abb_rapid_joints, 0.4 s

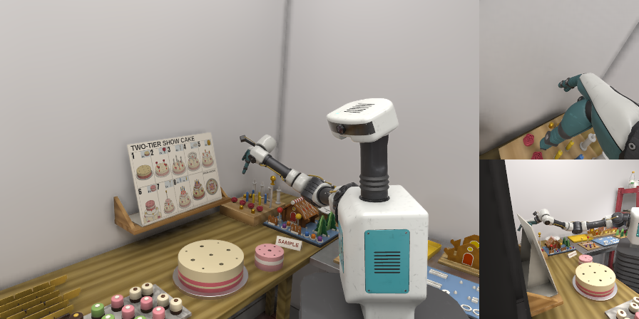R joints 41 71 67 24 -65 65, 448 -831 240, 43 -22 -87, 10 -95 28, 96, tips 15 -12 123, 24 105 124, 6 106 125, -10 40 66, -21 39 60. Torso joints 237. Base. Camera 234 828 691, 14 -96 -25, -99 -15 4
MoveAbsJ [40.5,70.7,66.6,24.0,-65.1,65.2], vmax, fine, tool0;
g_MoveTo 96.0;
Set_thumb [15.1,-12.3,123.0];
Set_index [24.0,105.3,124.5];
Set_middle [6.2,106.2,125.3];
Set_ring [-10.1,40.4,66.4];
Set_little [-21.3,38.6,59.9];
Set_torso [237.3];
Set_base [0.0,0.0,0.0];

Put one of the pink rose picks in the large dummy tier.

MoveAbsJ [48.8,63.8,58.7,20.1,-71.1,44.8], vmax, fine, tool0;
Set_thumb [14.9,-12.0,123.1];
Set_index [23.1,105.6,124.2];
Set_middle [6.1,106.3,125.3];
Set_ring [-10.2,40.6,66.4];
Set_little [-20.7,38.6,60.5];
Set_base [0.1,0.0,0.0];
